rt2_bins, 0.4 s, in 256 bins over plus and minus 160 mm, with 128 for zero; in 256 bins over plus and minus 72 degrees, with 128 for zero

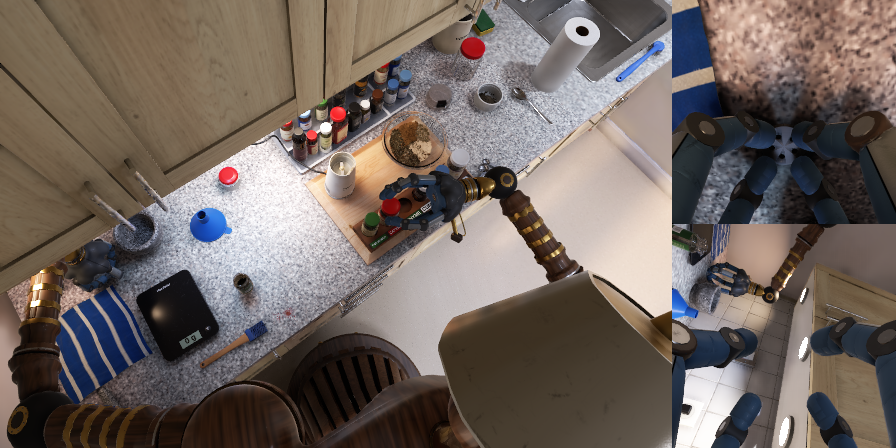R 476 -139 330, 0 100 0, 41 0 91, 67, tips 0 -43 179, 43 0 179, 0 43 179, -43 0 179. L 594 662 19, 0 0 -100, 55 83 0, 25, tips 0 23 178, 23 0 177, 0 -22 177, -22 0 177. Base. Camera 131 127 1333, 32 -12 -94, -25 -97 3

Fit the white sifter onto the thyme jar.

0 128 128 128 128 128 128 167 128 128 128 128 128 128 128 128 128 128 128 128 126 127 146 128 128 128 246 128 126 127 126 128 126 128 130 126 131 128 127 128 128 128
